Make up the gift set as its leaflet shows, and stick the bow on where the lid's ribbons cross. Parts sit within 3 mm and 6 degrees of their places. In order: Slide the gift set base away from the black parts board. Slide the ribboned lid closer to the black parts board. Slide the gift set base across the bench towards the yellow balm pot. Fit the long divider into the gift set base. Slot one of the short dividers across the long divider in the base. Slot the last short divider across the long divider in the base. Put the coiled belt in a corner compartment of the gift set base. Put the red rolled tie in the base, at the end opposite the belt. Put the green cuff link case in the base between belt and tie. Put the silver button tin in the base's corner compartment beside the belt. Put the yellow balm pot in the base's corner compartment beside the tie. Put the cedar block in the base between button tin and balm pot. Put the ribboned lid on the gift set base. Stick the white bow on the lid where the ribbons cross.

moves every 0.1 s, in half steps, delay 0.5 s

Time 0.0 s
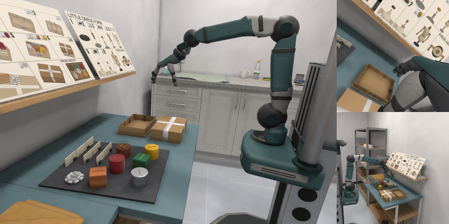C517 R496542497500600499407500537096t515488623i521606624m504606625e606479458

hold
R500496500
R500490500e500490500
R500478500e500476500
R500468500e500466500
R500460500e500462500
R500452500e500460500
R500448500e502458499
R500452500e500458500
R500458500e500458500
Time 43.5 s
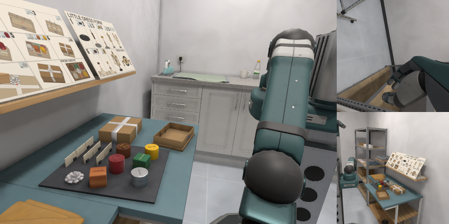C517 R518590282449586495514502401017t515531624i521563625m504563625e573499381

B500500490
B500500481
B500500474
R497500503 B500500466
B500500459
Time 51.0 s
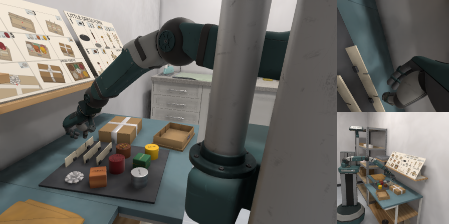C517 R417590437504586551400502504017t515531624i521563625m504563625e504499366

R500518500
R500506500
hold
hold
hold
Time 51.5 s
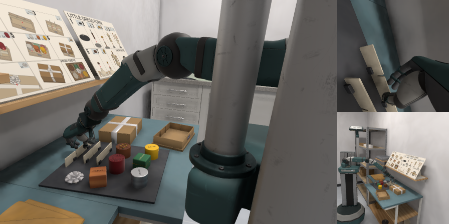C517 R417601436504586551400502504017t515531624i521563625m504563625e504506366

hold
R499498498
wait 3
Rt501511499i500491498m500490496
hold
Rt501511499i500491498m500491496
Rt501509498i499491497m500492496
Rt502513496i499491497m500492496
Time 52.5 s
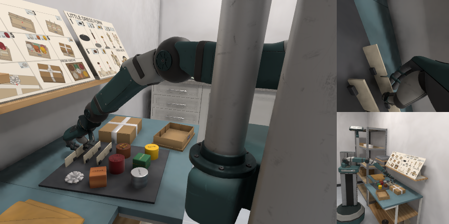C517 R416603436504586551400502504017t515531624i521563625m504563625e503508366

Rt502517494i499490495m501491495
Rt502518493i499490496m501491495
Ri500490495m501491494
hold
Rm500491494
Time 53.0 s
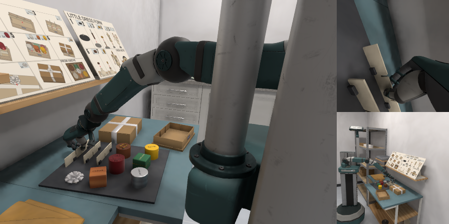C517 R417603436504586551400502504000t516539624i521553623m504552621e503508366

hold
hold
R500486500
R500472500
R503458500
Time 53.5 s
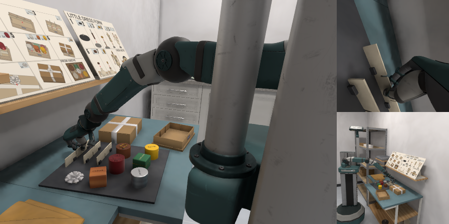C517 R417603436504586551400502504000t517540624i522552623m505551620e503508366

R510450502499500498500
R528444508499502496500
R548444517499504496500
R570454525499506493500
R587468529498506491500
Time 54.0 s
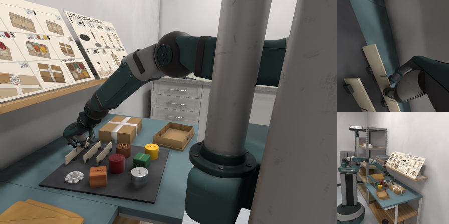C517 R417599436504586551400502504000t517539624i523552622m503549619e504506366

R596482534498508491500
R600490536498508491500
R602496537498508488500
R602498537498508488500
R603500536498510491500
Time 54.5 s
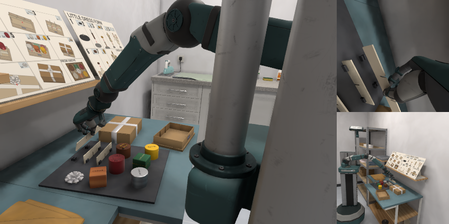C517 R429586439509586550400506507000t518539624i523552622m503548619e508489367

R600502536498510491500
R598502536498510491500
R592506532498510494500
R574508527499510496500
R552510519
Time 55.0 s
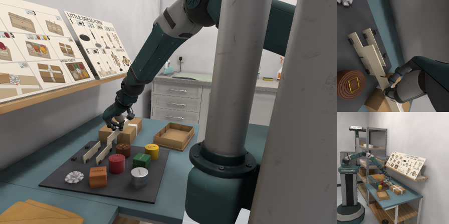C517 R455584448520585549402514514000t518539624i523552622m503548619e518477372

R527506511500504500500
R511502504500502500500
hold
hold
hold
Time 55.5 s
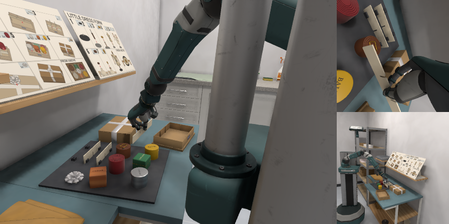C517 R477585456528585545405520522000t518539624i523552622m503548619e527473377

R500500500
B504500499
B515500493
B531500486
B545499480
B552499476
